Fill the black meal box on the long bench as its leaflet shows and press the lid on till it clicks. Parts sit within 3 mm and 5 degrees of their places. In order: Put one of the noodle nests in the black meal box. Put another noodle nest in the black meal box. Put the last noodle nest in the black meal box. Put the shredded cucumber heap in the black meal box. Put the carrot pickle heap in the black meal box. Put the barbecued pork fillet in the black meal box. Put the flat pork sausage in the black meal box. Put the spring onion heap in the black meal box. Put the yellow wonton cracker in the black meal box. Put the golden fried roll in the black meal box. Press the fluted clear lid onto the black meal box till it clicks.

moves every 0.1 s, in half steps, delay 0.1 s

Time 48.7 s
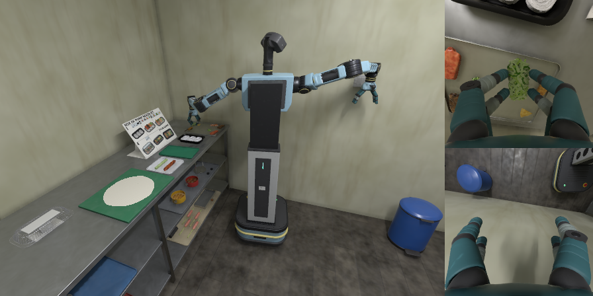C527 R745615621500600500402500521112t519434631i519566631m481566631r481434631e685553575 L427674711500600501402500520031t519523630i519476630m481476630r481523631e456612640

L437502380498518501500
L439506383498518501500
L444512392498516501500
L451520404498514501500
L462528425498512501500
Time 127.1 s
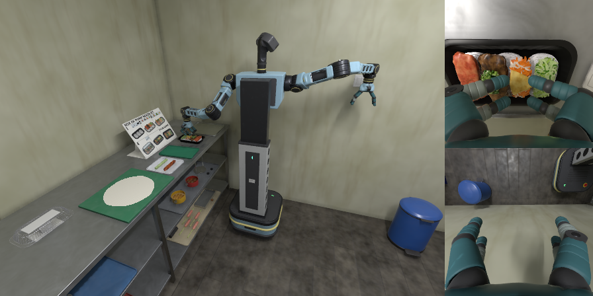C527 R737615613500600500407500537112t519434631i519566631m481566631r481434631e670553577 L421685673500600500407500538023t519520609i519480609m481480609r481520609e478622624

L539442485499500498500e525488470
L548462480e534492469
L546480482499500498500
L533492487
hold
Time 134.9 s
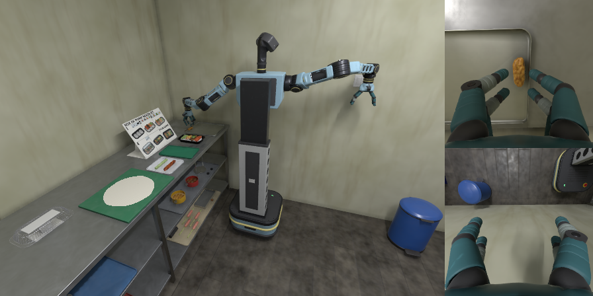C527 R736615613500600500407500537112t519434631i519566631m481566631r481434631e670553577 L414682734500600500409500542032t519524631i519476631m481476631r481524631e458618672

hold
hold
hold
L500500497
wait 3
L506512498500496500500
L512524496500492500500
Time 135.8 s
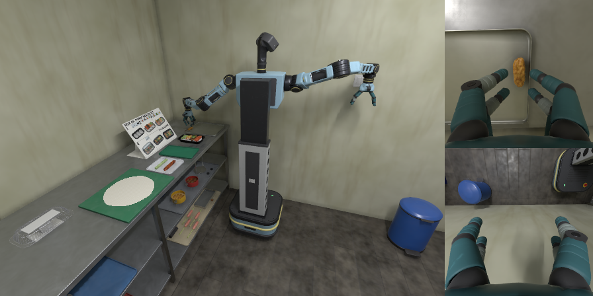C527 R736615613500600500407500537112t519434631i519566631m481566631r481434631e670553577 L414682734500600500409500542033t519525631i519475631m481476631r481524631e458619672

L512534496
L506538498500494500500
L502534499
L503528500
L506516498
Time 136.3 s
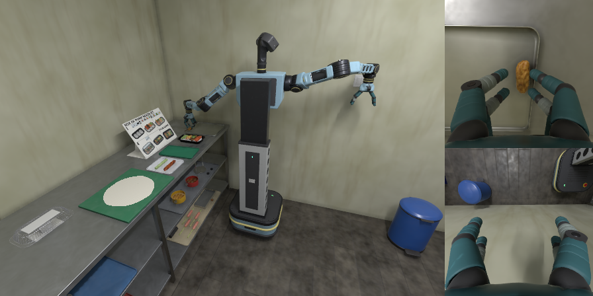C527 R736615613500600500407500537112t519434631i519566631m481566631r481434631e670553577 L416689733500600499408500539033t519525631i519475631m481476631r481524631e459621672

L511508494e508512491
L517502492
L518500491
L518500491
L517500492
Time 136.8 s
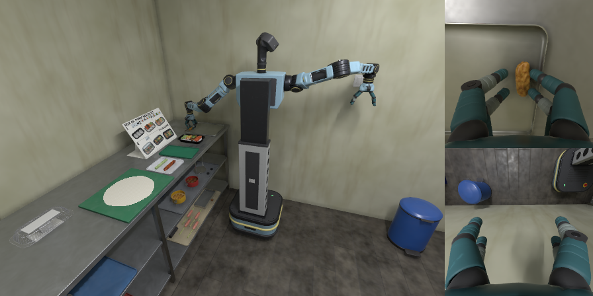C527 R737615613500600500407500537112t519434631i519566631m481566631r481434631e670553577 L419691732499600500408500538033t519525631i519475631m481476631r481524631e461623669

L504494499
L491488505
L486488505
hold
hold
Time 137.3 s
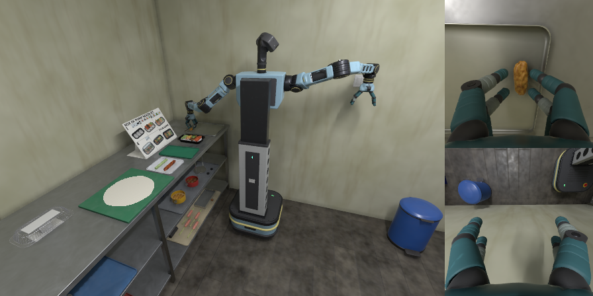C527 R737615613500600500407500537112t519434631i519566631m481566631r481434631e670553577 L419689732500600500408500538033t519525631i519475631m481476631r481524631e460622669

hold
hold
L499510498500496497500
L497518500500492497500
L497524500
L498522501
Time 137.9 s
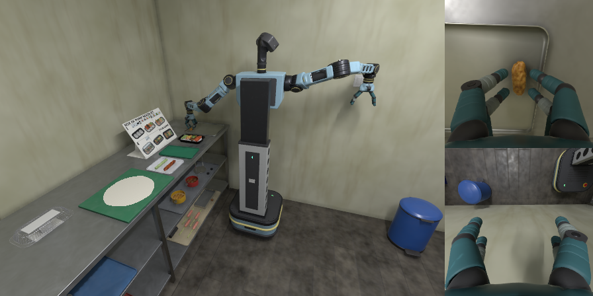C527 R737615613500600500407500537112t519434631i519566631m481566631r481434631e670553577 L418691732501600500407501536033t519525631i519475631m481476631r481524631e461622671

hold
hold
hold
Lt500494500i500507500m500506500r500494500
Lt500497499i500503499m500502499r500497499
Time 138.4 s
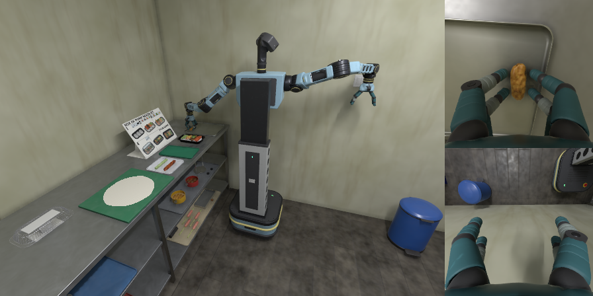C527 R737615613500600500407500537112t519434631i519566631m481566631r481434631e670553577 L418693732501600500406501535030t519523631i519477631m481477631r481523631e461623671

Lt500497499i500506498m500506498r500494498
Lt500496500i500506500m500505500r500495500
Lt500497501i500504501m500503501
Lt500497501i500503501m500503501r500497501
Lt500499500i500501500m500501500r500499500
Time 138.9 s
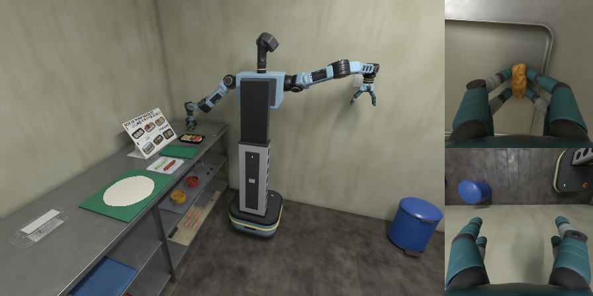C527 R737615613500600500407500537112t519434631i519566631m481566631r481434631e670553577 L418693732501600500406501535019t519518631i519483632m481482631r481517631e461623671

Lt500498499i500505498m500504499r500496499
Lm500504498r500496498
Lt500496499i500506498m500506498r500494498
Lm500505499
hold
hold
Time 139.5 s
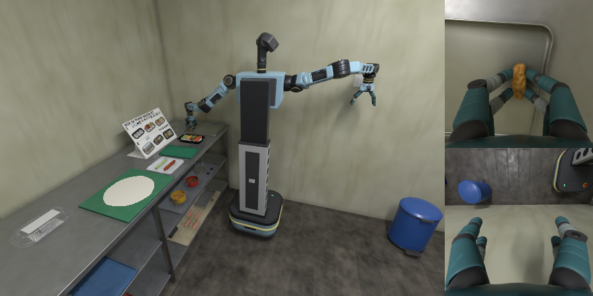C527 R736615613500600500407500537112t519434631i519566631m481566631r481434631e670553577 L418693732501600500406501535015t519517631i519485631m481484631r481516631e461623671

L500478500
L502452496
L505424481
L512410460e496498440
L523418432
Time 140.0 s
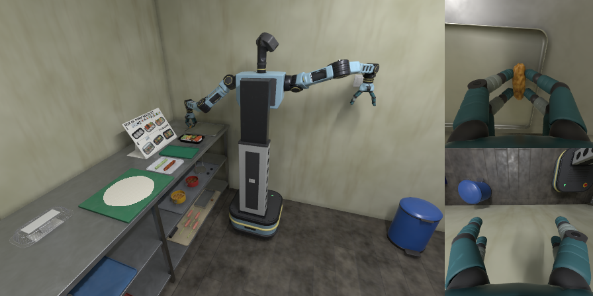C527 R736615613500600500407500537112t519434631i519566631m481566631r481434631e670553577 L419683730501600500406500535015t519516631i519485631m481484631r481515631e459622666

L530434405
L536458386
L538476376
L540490372499500498500
L542496371
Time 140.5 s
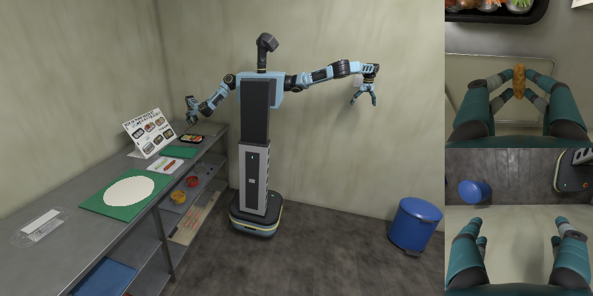C527 R736615613500600500407500537112t519434631i519566631m481566631r481434631e670553577 L426674708500600501406500535015t519516631i519485631m481484631r481515631e466624643

L542500371499502498500
L542500371e574492397
L540502372e582486403
L540504375
L537506385e586482425
